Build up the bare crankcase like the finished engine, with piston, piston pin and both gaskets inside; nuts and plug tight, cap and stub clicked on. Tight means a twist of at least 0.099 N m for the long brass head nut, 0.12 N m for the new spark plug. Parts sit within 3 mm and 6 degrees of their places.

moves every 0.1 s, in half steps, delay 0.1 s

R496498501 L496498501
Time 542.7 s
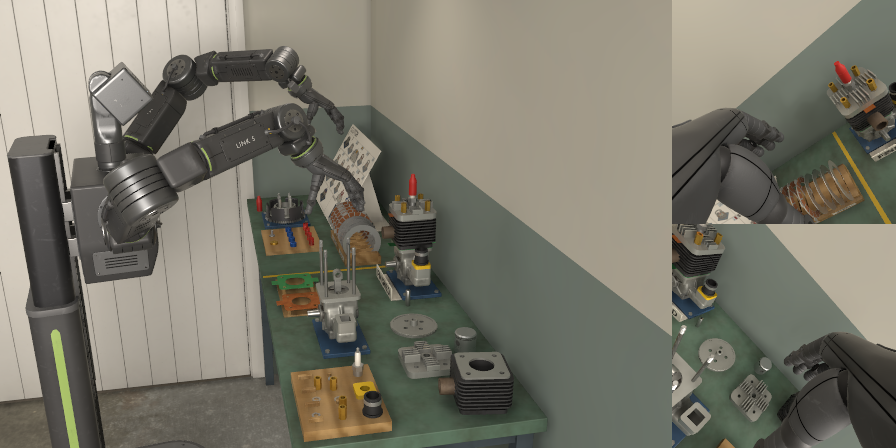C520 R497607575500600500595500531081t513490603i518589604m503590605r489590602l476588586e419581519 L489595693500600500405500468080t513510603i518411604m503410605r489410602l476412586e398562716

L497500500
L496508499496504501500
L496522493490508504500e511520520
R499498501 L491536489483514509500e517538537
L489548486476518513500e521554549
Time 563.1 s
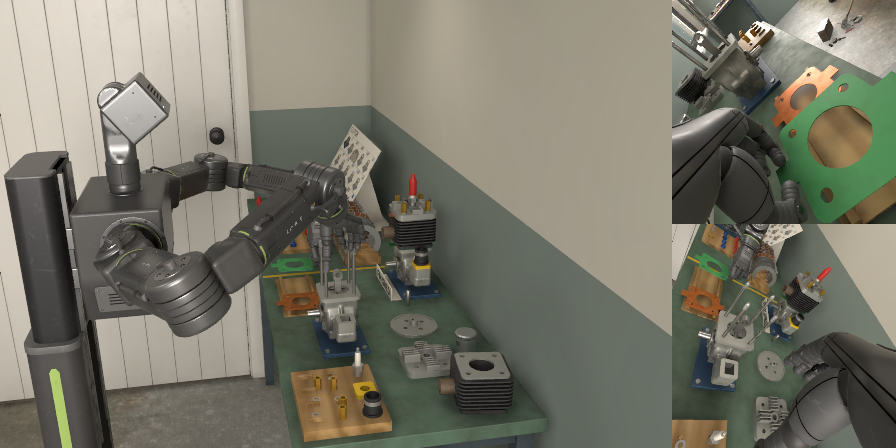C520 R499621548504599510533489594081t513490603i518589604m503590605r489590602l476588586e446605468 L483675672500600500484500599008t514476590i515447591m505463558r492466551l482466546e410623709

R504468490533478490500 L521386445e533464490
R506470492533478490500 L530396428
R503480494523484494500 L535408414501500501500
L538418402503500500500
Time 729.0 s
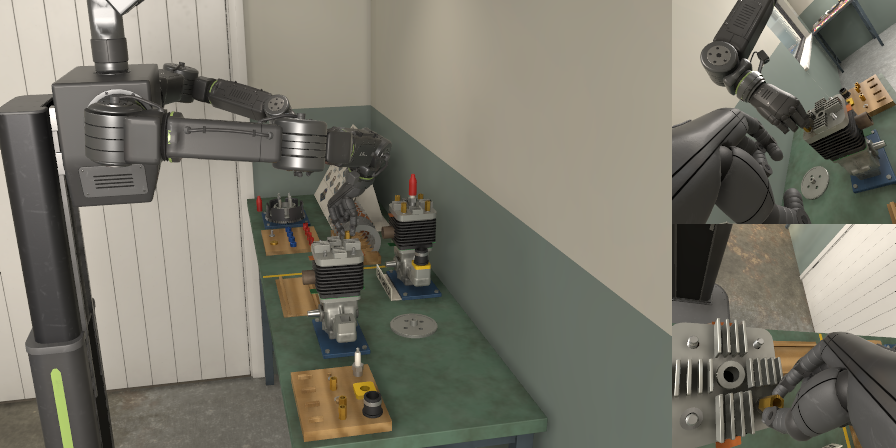C520 R504635614516597482431524568002t513527605i513548605m506536559r492534553l482533548e483569544 L479616658517595474449531580018t514482590i514440591m505464562r492466555l482468550e394565713

R504498499503636500500r500500498e508464446
R504498499503638500500m500500497r500500498l500500498
R504498499503640500500e503434483
R504498496503640500500m500500497r500500498l500500498
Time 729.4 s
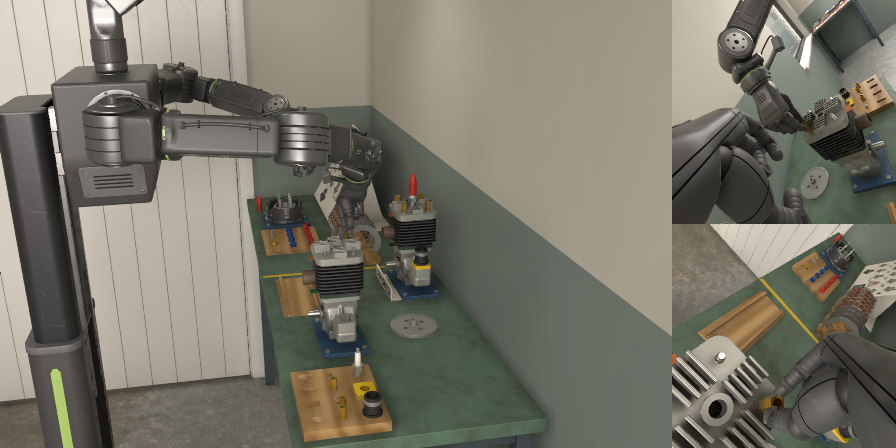C520 R505635614502597476492524597002t512527604i513548605m505537556r492534551l482533546e484561536 L479616658517595474449531580018t514482590i514440591m505464562r492466555l482468550e394565713

R503498494503640500500e499450510
R501498493503640500500i503484493m500500498r500501498l500501498e499484507
R501498493501640499500
R500498492503640497500
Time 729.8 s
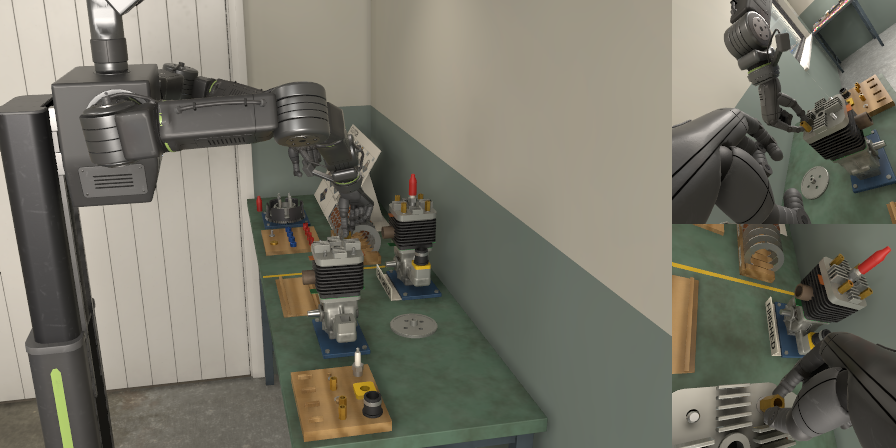C520 R505635614484597483566523571002t511528604i514548605m506537554r492534549l482534544e484555537 L479616658517595474449531580018t514482590i514440591m505464562r492466555l482468550e394565713

R499498493500640497500m500501499r500501499l500501499
R497498492500642497500e494506559
R496498493499642499500e490500572
R496498493499640499500e483482585
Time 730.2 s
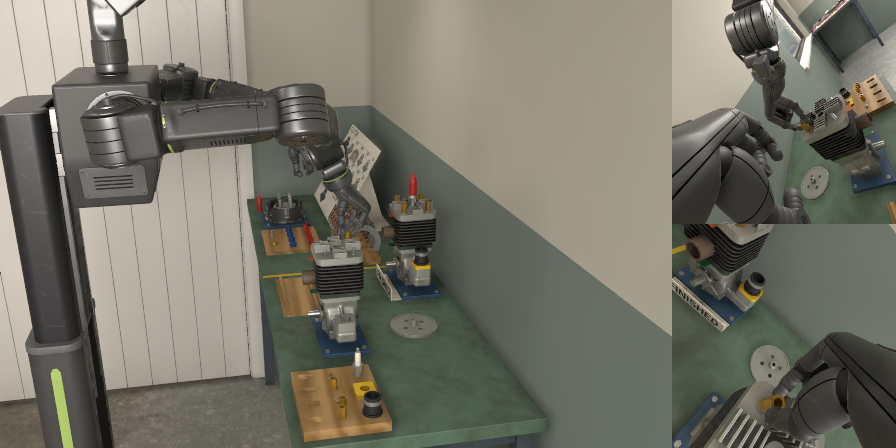C520 R505635613478598501598522498002t511528604i514548605m506537553r492535548l482535543e483555545 L479616658517595474449531580018t514482590i514440591m505464562r492466555l482468550e394565713

R496498493499634499500t504514496i502487495r500501499e482490581
R494498494499598499500t501505499i500496499r500501500e487506555
R494496497t501500500i500501500r500499500
R497488497499504501500t501499500i500501500r500499501e496488510
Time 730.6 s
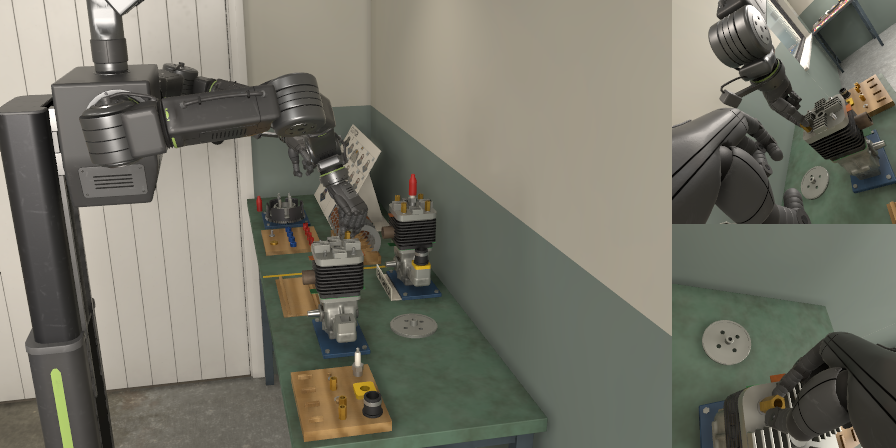C520 R505635613485598515573521435004t510527605i514549606m506538553r492536547l482535542e480554555 L479616658517595474449531580018t514482590i514440591m505464562r492466555l482468550e394565713

R499482499500466503500t501498500i500501500e499472496
R500482500501422507500t501497500i500502500e504470470
R500490500504388510500t500496500i499505500m500500501r500500501l500500501e511486446
R501496501504366510500t501497500i499505499m500500502r500500503l500499503e515508428
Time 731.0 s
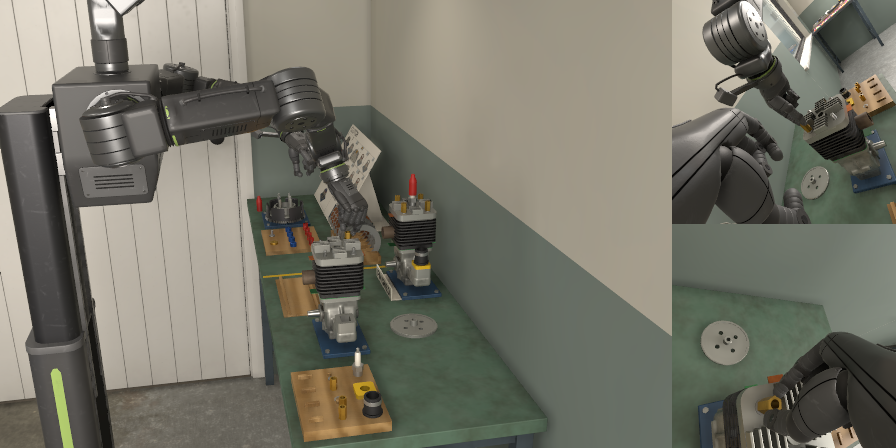C520 R505633613480597510586523455007t511525605i514552606m506538553r492535548l482535542e481550551 L479616658517595474449531580018t514482590i514440591m505464562r492466555l482468550e394565713

R500498503503360506500m500499506r500499503l501497504e515528425
R497498503501358501500m500500505l500499503
R497498503500358500500r500499504
R494498503500358500500m500501503l500500501
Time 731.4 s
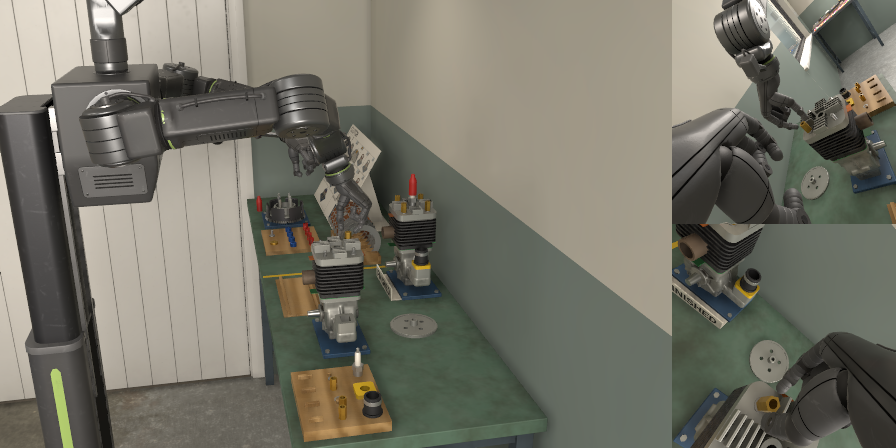C520 R505632614475596491590527534012t512523605i513557605m506537558r492534551l482533546e483554539 L479616658517595474449531580018t514482590i514440591m505464562r492466555l482468550e394565713

R493500504501358501500r500500503l500500501
R493500501503358500500l500500501e501540482 Le503500500
R494500500504358501500m500500501r500500501l500500501
R494498497508358500500m500500501l501499503
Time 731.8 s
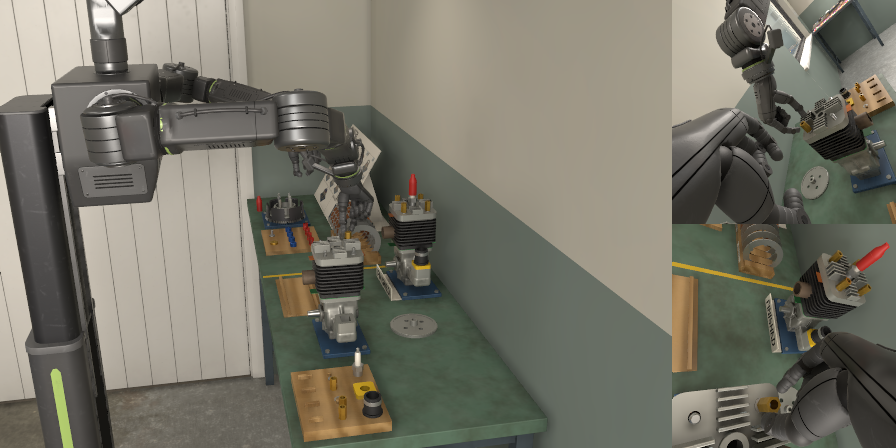C520 R504632614490596475534527590012t512523605i513557605m506538560r492534554l482533547e484560535 L479616658517595474449531580018t514482590i514440591m505464562r492466555l482468550e394565713

R493498496513356501500
R492506494511356503500e494554534
R492512494507360501500t501503500i500499501m500499501e494538562
R493514496503380500500t501505500i500497501e492522568
